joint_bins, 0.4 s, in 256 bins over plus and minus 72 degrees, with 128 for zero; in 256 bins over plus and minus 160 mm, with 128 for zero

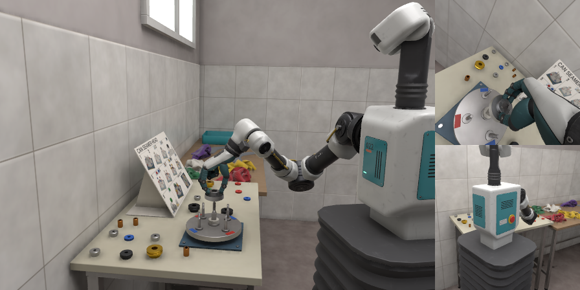R joints 9 48 137 36 -98 39, 418 -336 1014, 0 -1 -100, 99 -14 0, 28, tips 15 25 124, 24 68 125, 6 68 125, -10 42 56, -22 42 51. Torso joints 349. Base. Camera 570 702 1379, -15 -97 -20, -99 15 2

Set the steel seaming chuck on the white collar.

125 127 127 126 131 127 36 128 128 128 128 128 128 128 128 128 128 128 128 128 128 128 128 128 128 128
